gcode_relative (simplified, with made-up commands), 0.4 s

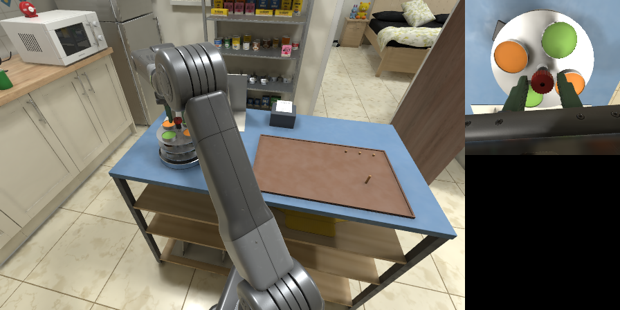R 492 487 173, 0 0 -100, -37 93 0, 41. Base. Camera -90 34 616, 70 28 -66, 37 -93 0

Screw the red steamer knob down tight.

G91 G1 X0.0 Y0.0 Z0.0 A-0.1 B0.1 C0.3 S23.2
